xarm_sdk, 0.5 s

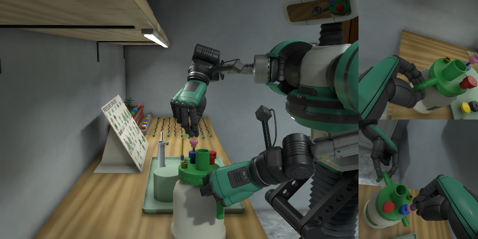R 444 67 271, -1 -1 -100, 63 78 -1, 0, tips 14 56 118, 21 41 121, 5 38 117, -10 44 55, -23 43 50. L 412 194 180, -7 -81 -58, -98 -4 17, 11, tips 14 -34 124, 23 -60 125, 5 -60 125, -10 -43 56, -22 -42 50. Base. Camera 622 859 474, -17 -96 -20, -98 17 1
right.set_servo_cartesian([443.9, 67.3, 271.4, -179.2, -0.3, 140.9])
right.set_gripper_position(0)
right.move_thumb(14.4, 55.5, 118.2)
right.move_index(21.2, 41.1, 120.7)
right.move_middle(4.9, 37.9, 117.1)
right.move_ring(-10.3, 44.1, 54.6)
right.move_little(-22.5, 42.6, 49.9)
left.set_servo_cartesian([412.1, 193.8, 179.8, 163.7, -53.0, -74.6])
left.set_gripper_position(99)
left.move_thumb(14.1, -34.1, 124.0)
left.move_index(22.9, -60.2, 124.8)
left.move_middle(5.1, -60.2, 124.9)
left.move_ring(-10.1, -42.8, 55.9)
left.move_little(-21.9, -42.2, 50.5)
base.move(0.0, 0.0, 0.0)

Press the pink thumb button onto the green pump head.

right.set_servo_cartesian([442.9, 68.7, 259.3, -179.6, 0.1, 140.9])
right.move_thumb(14.9, 51.1, 121.3)
right.move_index(24.8, 44.8, 121.6)
right.move_middle(3.7, 48.4, 120.4)
right.move_ring(-10.4, 45.0, 52.2)
right.move_little(-22.5, 43.6, 48.1)
left.set_servo_cartesian([412.2, 193.9, 179.5, 163.6, -53.0, -74.5])
left.set_gripper_position(0)
left.move_thumb(17.7, -64.7, 110.7)
left.move_index(21.3, -44.2, 118.3)
left.move_middle(5.0, -45.0, 117.7)
left.move_ring(-10.5, -42.3, 56.5)
left.move_little(-21.6, -42.2, 50.4)
base.move(0.0, 0.1, 0.0)
